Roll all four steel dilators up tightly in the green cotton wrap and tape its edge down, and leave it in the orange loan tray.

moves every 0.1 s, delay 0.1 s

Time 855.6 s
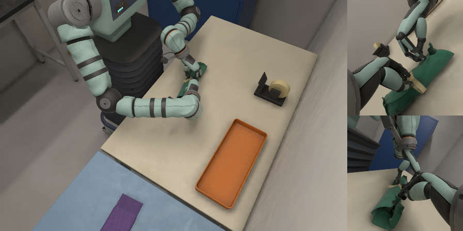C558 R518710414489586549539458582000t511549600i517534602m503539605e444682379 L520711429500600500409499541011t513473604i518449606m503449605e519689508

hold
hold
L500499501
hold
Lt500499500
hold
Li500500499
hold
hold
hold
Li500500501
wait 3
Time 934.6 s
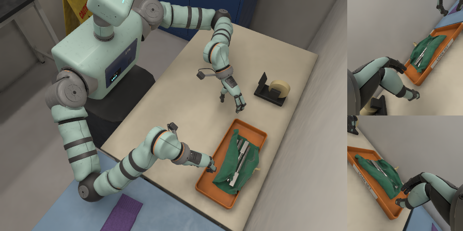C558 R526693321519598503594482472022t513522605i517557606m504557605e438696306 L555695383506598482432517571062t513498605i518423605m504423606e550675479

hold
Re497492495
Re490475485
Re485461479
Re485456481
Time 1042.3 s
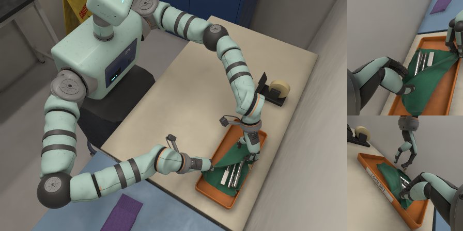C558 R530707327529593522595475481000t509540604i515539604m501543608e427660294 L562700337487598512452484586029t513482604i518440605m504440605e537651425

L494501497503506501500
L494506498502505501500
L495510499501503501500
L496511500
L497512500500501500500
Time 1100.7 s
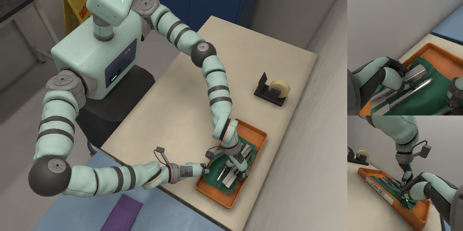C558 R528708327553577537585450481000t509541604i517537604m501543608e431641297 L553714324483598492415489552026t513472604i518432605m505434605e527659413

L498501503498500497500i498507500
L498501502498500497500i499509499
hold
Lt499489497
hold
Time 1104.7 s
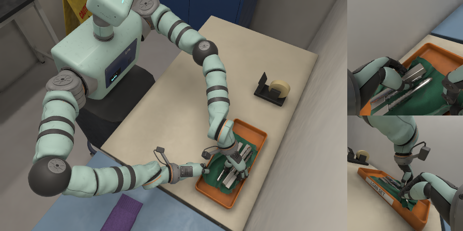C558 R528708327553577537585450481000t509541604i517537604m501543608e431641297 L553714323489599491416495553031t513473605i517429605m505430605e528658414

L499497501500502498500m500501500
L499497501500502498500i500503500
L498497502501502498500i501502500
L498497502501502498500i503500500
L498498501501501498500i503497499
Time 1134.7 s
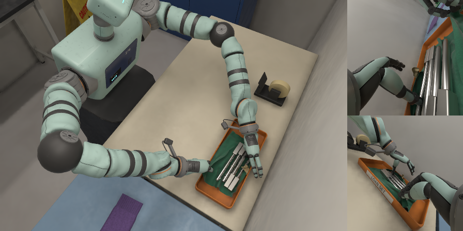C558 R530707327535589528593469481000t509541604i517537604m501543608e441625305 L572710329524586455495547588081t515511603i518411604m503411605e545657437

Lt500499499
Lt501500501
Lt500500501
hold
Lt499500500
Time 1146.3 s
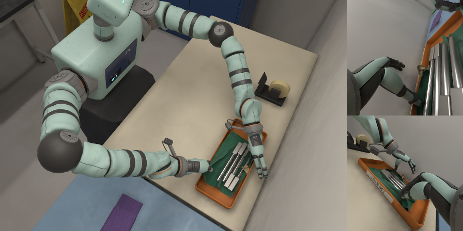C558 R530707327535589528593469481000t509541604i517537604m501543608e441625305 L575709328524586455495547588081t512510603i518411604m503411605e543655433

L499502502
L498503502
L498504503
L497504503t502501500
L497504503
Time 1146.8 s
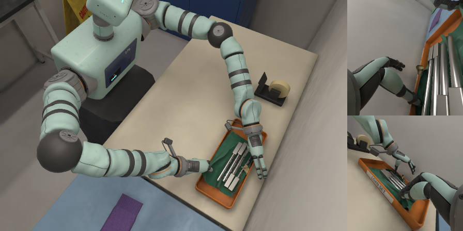C558 R530707327535589528593469481000t509541604i517537604m501543608e441625305 L575709328525586456495547588081t510508604i518411604m503411605e543655434

L497504503t505504499
L496501503t503503499
Lt501501500
hold
hold
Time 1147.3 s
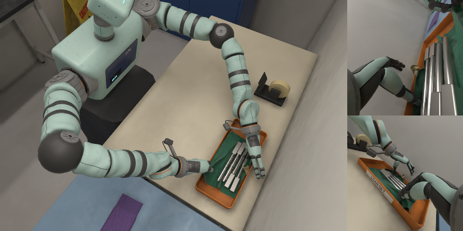C558 R530707327535589528593469482000t509541604i517537604m501543608e441625305 L574711329525586455495547588081t513510603i518411604m503411605e544658436

hold
hold
hold
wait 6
Lt501501499
hold
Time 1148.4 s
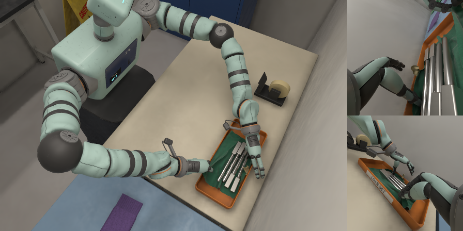C558 R530707327535589528593469481000t509541604i517537604m501543608e441625305 L573711329524586455495547588081t513510603i518411604m503411605e544658436

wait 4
Lt502500500
Lt502499500
Lt502498501
Lt502497501
hold
Lt501497501
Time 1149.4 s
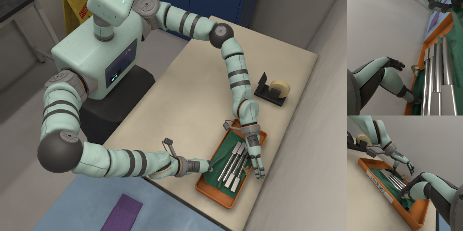C558 R530707327535589528593469481000t509541604i517537604m501543608e441625305 L573711329524586455495547588081t514507604i518411604m503411605e544658436

L499498502t499501500
Lt498503500
Lt498504499
hold
hold
Lt500501500
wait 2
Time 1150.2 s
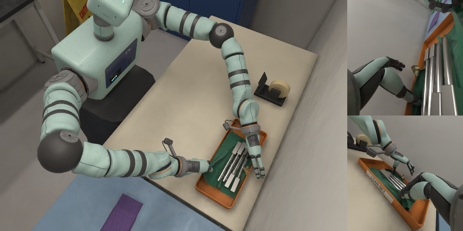C558 R530707327535589528593469481000t509541604i517537604m501543608e441625305 L574710329524586455495547588081t513510603i518411604m503411605e544658436

hold
hold
L499493502
L499487501
L498482501
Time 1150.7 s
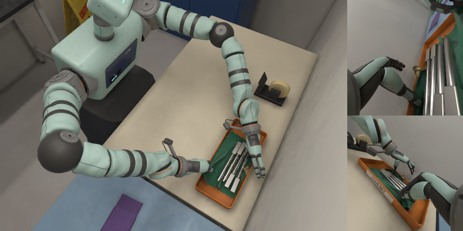C558 R530707327535589528593469481000t509541604i517537604m501543608e441625305 L574709329524586455495547588081t513511603i518411604m503411605e544657436

L497478501501501499500
L494477499
L492479495500500500500
L488487487
L484494479
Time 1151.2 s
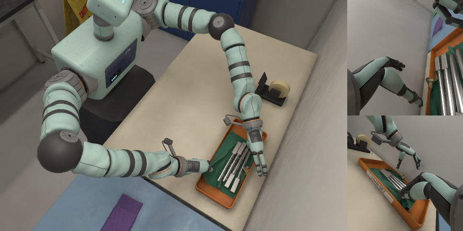C558 R530707327535589528593469481000t509541604i517537604m501543608e441625305 L571698325524586455496547588081t513511603i518411604m503411605e541645432

L482498476
L482499476
L483501477
L485503480
L491509489
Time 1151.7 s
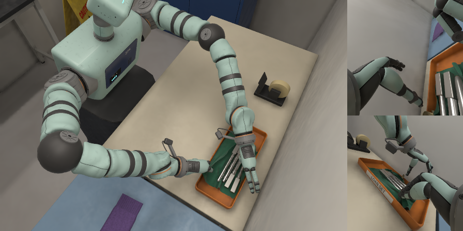C558 R530707327535589528593469481000t509541604i517537604m501543608e441625305 L563699313524586456496547588081t513511603i518411604m503411605e532646420

L498514497
L502516501
L502515503
L500508504
L498501503
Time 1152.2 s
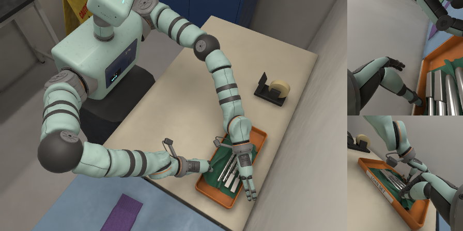C558 R530707327535589528593469481000t509541604i517537604m501543608e441625305 L563707310524586456496547588081t513511603i518411604m503411605e529653415

hold
hold
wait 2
L499498504
hold
hold
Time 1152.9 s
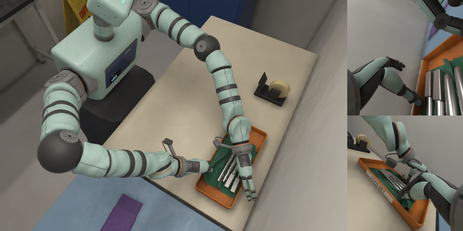C558 R530707327535589528593469481000t509541604i517537604m501543608e441625305 L563707310525586456496547588081t513511603i518411604m503411605e529654415

hold
L497499500
L496498496
L495498494
L495498494
L497500497
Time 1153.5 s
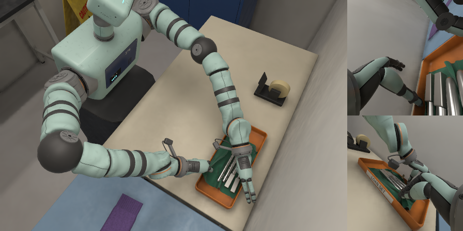C558 R530707327535589528593469481000t509541604i517537604m501543608e441625305 L562707308524586456496547588081t513511603i518411604m503411605e526654412

L499502501
L499503503
L497502504
L495501505
L495500506
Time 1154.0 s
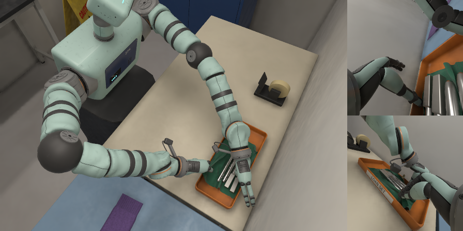C558 R530707327535589528593469481000t509541604i517537604m501543608e441625305 L561709306525586456496547588081t513511603i518411604m503411605e523657409

L496500506
L495500506
L495499506
L495499506
L496498505t501501500
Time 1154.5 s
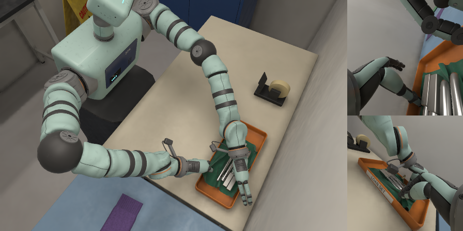C558 R530707327535589528593469481000t509541604i517537604m501543608e441625305 L560710307525586456496547588081t512510603i518411604m503411605e527657413

hold
hold
Lt502502500
hold
L499496503
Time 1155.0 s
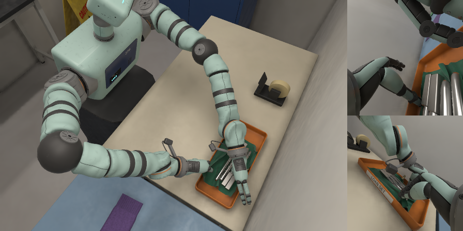C558 R530707327535589528593469481000t509541604i517537604m501543608e441625305 L559709307525586455496547588081t512510603i518411604m503411605e528657414

L500493502
L500489502
L500485503t499500500
L499483504
L499481504t499499500
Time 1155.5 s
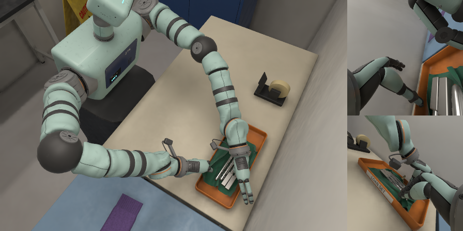C558 R530707327535589528593469481000t509541604i517537604m501543608e441625305 L560705307525586455496547588081t514511603i518411604m503411605e526653413

L499482505
L499483505
L498489504
hold
L499499503
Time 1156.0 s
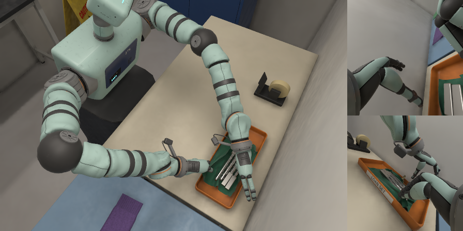C558 R530707327535589528593469481000t509541604i517537604m501543608e441625305 L560697308525586455496547588081t513510603i518411604m503411605e526645413

hold
L500499505t500496502i500507502m500502500
L503498514t500490502i500509502m500508500
L507496524t500487501i500508501m500511500
L510494530i500505500m500511500
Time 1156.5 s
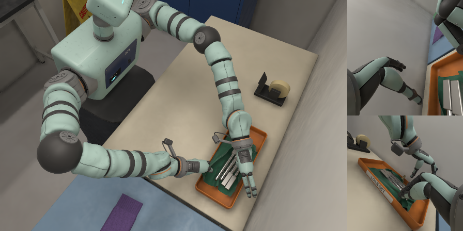C558 R530707327535589528593469481000t509541604i517537604m501543608e441625305 L562697312525586456496547588073t513503605i518419606m503417605e532645419

L510494532t500499500i500503500m500505500
R502496499500500501500 L508495532500500501500i500504500m500504500
R504493497500500502500 L506496532501501502500t500504498
R506492497500500502500 L504499532502502503500t500499499
R506493497500500502500 L502501533502503504500t500496500
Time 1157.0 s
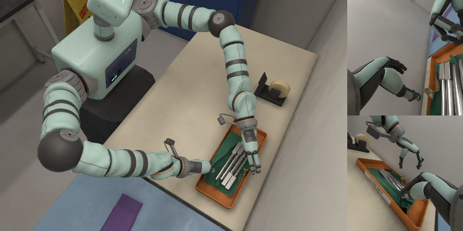C558 R532705326533590528594471481000t509541604i517537604m501543608e441624306 L566695329523587456496546589064t513501605i518424606m503424605e543642437

R507493496500500503500 L499503533503505505500t500498500i500501500m500501500
R507494497 L497504533504506506500t500493501i500505500m500503500
R507494496500500502500 L496504532505506506500t500498500i500501500m500501500
R507495496500500502500 L497504532505505506500t500493500i500503500m500502500e496480509
R507496496500500502500 L497503532504505506500t500502500i500498500m500498500e498484510
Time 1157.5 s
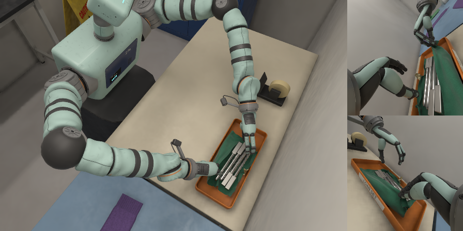C558 R535703323529591529595475482000t509541604i517537604m501543608e443624307 L565698345511591460500541591056t513495605i518426606m503426605e544634446

R508496496501501502500 L496503531504506506500t500502500e497486508
R508496496501501502500 L497504529504505506500e498490506
R507496496 L498503524504504505500e497491503
R503497498500500501500 L498501514e498496498
L498499505501501501500e500501497
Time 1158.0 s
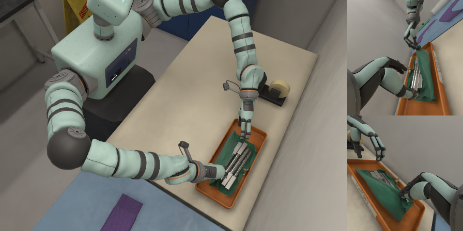C558 R540702321526592530596479481000t509541604i517537604m501543608e445625307 L563700359499594465504535594059t513496605i518425606m503425605e543627453

L499498501
hold
hold
hold
L500498500
L500498499
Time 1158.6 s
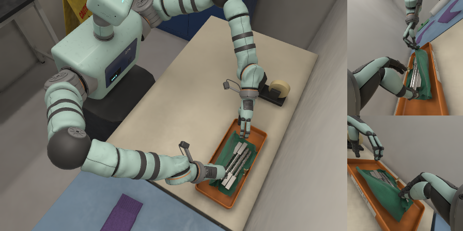C558 R540702321526592530596479481000t509541604i517537604m501543608e445625307 L563700360498594465505535594059t513496605i518425606m503425605e543627453

L499499499
hold
hold
R503499499 L499498497499499498500t500503500i500497500m500498500
R506500497500500501500 L498498494497497496500t500508500i500492500m500492500
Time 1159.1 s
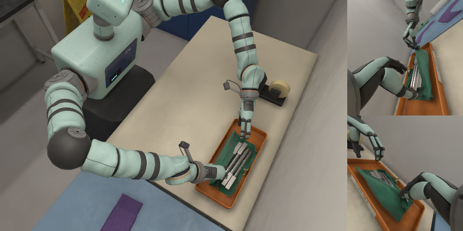C558 R540702321526592530596479481000t509541604i517537604m501543608e445625307 L563700359498594465505535594059t513496605i518425606m503425605e543627452

R507501496500500502500 L498498493497496495500t500513499i500490500m500487500
R507501496 L499497493497495495500t500511498i500490499m500488500
R507501496500500501500e504515495 L498498492497496495500i500493498
R507500497500499501500e505515496 L498498493496496496500
R506501496500500501500e506513497 L499498493496496496500
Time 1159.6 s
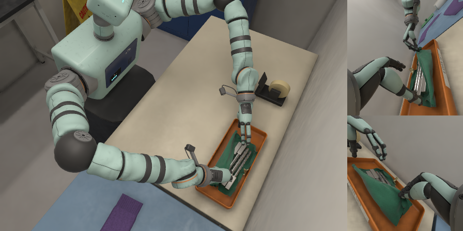C558 R544703318523593530596482481000t509541604i517537604m501543608e448629306 L563700355509592461501539592081t513509604i518412605m503411606e546633455

R505502497500500501500 L499498493497496495500t500501500
R505502498500500501500 L498498493497496495500i500497499
R505502498500500501500 L498497493496496495500
R505502498500500501500 L499498493496496495500
R505502497501500501500 L499498494497496496500
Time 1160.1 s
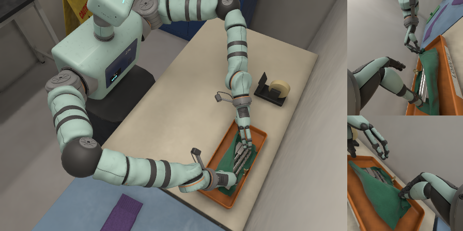C558 R547705316521593530597484481000t509541604i517537604m501543608e450634305 L564699350520588457498544590081t513511603i518413605m503410606e550646459

L499498497
Re503507499
Le500506499
hold
hold
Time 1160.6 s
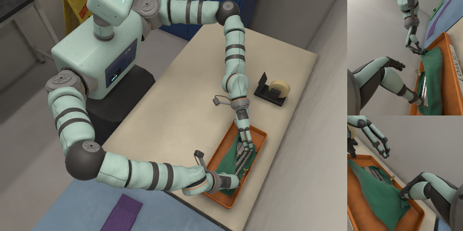C558 R549706315520593531597486481000t509541604i517537604m501543608e451637305 L564699348524586456496546588081t513511603i518412605m503410606e551652459

hold
L499498501500498501500t500497501i500503501m500503500
L498498502501495502500t500492502i500509501m500508500
L498498503502494502500t500489501i500512501m500511500
L498498503502495502500t500488501m500511500
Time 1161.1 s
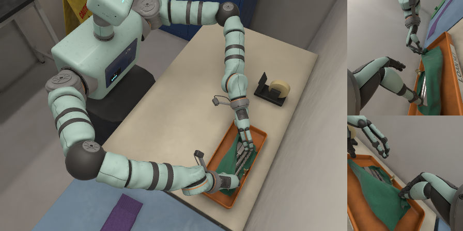C558 R549706315520593531597486481000t509541604i517537604m501543608e451637305 L564699348525587457492546589081t513508604i518415606m503413606e551652459

L498498503502495502500t500490500m500511500
L499498503502495502500t500490500i500505499m500511500
L499498502502495502500t500491499i500509499m500512499
L498498502502495502500t500491500i500510500m500512500
L498498503502495502500t500490500i500510500m500505500
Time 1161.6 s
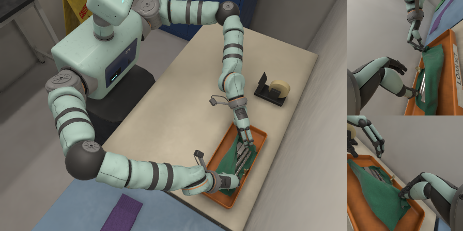C558 R549706315520593531597486481000t509541604i517537604m501543608e451637305 L564699350525590463482542589050t513492605i518428606m503431605e551651459

L499498503502495502500t500497500i500505500m500505500
L499499503501495502500t500497500i500505500
L499499503501495502500t500500499i500502500m500501500
L499499502502495502500t500495499i500505499m500502499
L499498502502495502500t500499500i500501500m500501500
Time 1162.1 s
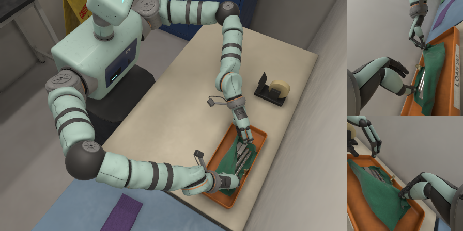C558 R549706315520593531597486481000t509541604i517537604m501543608e451637305 L563699351524592468472538588033t513485605i518439606m503439605e550650458

L498498502501495502500t500497500i500503500
L498499502501495502500t500492499i500505499m500503500e499496495
L499499503501495502500t500499500i500499500m500499500
L499499503501495502500m500499500
L499498502502495502500
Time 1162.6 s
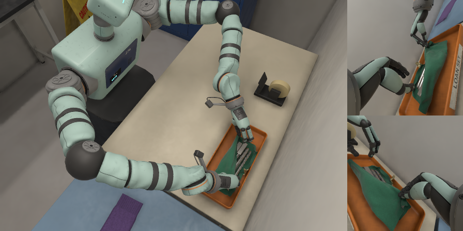C558 R549706315520593531597486481000t509541604i517537604m501543608e451637305 L563699352523593473462535586024t513478604i517443605m503441605e550649456

L498498502502495502500
L498499502501495501500
L499500502501495501500t500501500
L499499502501495502500
L499499502501495502500
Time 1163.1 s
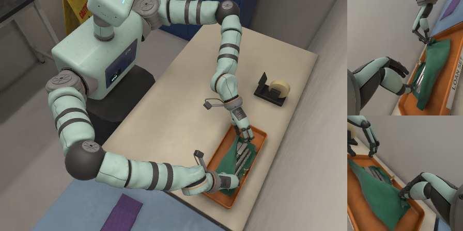C558 R549706315520593531597486481000t509541604i517537604m501543608e451637305 L563700352523595478452531582030t513481604i518440605m503439605e549648454

L499499503501495502500
L499499502501495502500
L498499502501495501500
L498499502501495501500
L499499502500495501500
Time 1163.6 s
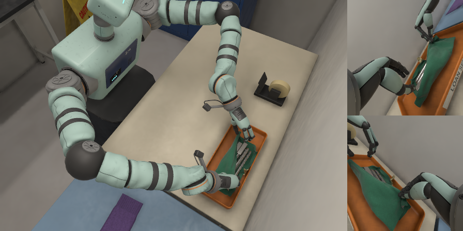C558 R549706315520593531597486481000t509541604i517537604m501543608e451637305 L563700353521596481444528578030t513482604i518440605m503439605e549647452

L499499502500495502500
L499500502501496502500
L499500502501496501500
L499499502501495501500
L499499502500495501500
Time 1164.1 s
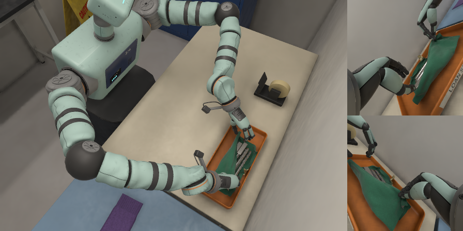C558 R549706315520593531597486481000t509541604i517537604m501543608e451637305 L562701354520597484436525573030t513482604i518440605m503439605e549647451

L499500502500495501500
L499500502500495501500
L499500502500496501500
L499500502501496501500
L499500502501495502500
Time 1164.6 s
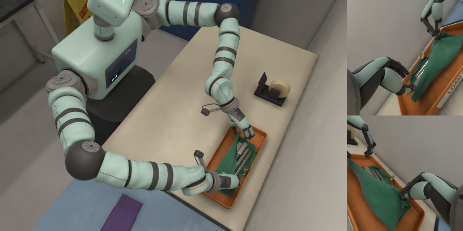C558 R549706315520593531597486481000t509541604i517537604m501543608e451637305 L562701354519597486429523567030t513482604i518440605m503439605e548647449

L499500502500495502500
L499499501500496501500
L499499501500496501500
L498500502500495501500
L499500502500495500500
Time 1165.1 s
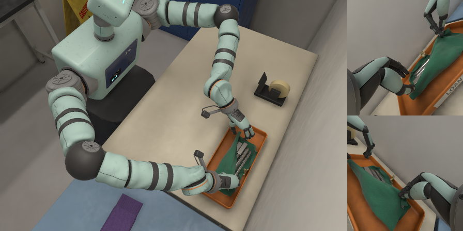C558 R549706315520593531597486481000t509541604i517537604m501543608e451637305 L562702355517598489423520561030t513482604i518440605m503439605e547646447

L499500502500496501500
L499500502500496501500
L499500501500496501500
L499500501500495501500
L499500501500495501500
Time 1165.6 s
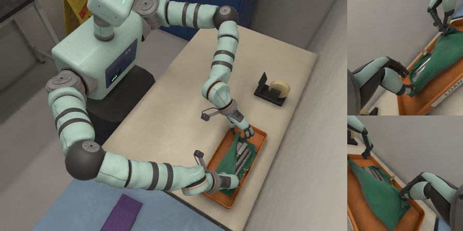C558 R549706315520593531597486481000t509541604i517537604m501543608e451637305 L562703355516598490417519553030t513482604i518440605m503439605e547646444

L499500502500496500500
L499500502500496500500
L499499502500496501500
L498499501
hold
